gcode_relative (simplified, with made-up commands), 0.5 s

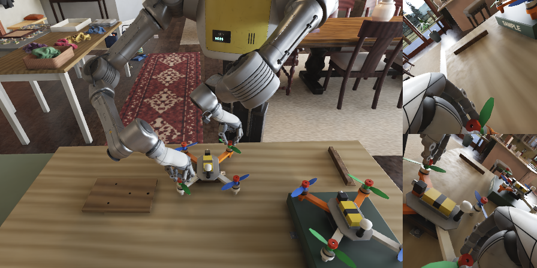R 459 -85 905, -1 -1 -100, -33 94 -1, 13, tips 16 35 133, 26 65 135, 7 64 135, -11 45 62. L 203 19 905, 0 0 -100, 44 -90 0, 13, tips 16 -36 133, 25 -65 135, 6 -65 135, -11 -45 61. Base. Camera 976 220 1532, -74 -31 -59, -37 93 -3

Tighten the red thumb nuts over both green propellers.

T1 G91 G1 X-0.2 Y-0.1 Z-0.4 A0.0 B0.0 C-39.9 S0.0
T1 M100 (thumb) -1.1 -2.1 1.4
T1 M100 (middle) 0.3 0.8 1.2
T1 M100 (ring) 0.0 1.1 -0.5
T2 G91 G1 X-0.1 Y0.2 Z-0.1 A-0.1 B0.3 C-4.5 S0.3
T2 M100 (thumb) -1.0 6.0 2.5
T2 M100 (index) 0.6 -2.9 0.9
T2 M100 (middle) 0.1 -1.4 0.8
T2 M100 (ring) 0.0 -1.4 -0.1
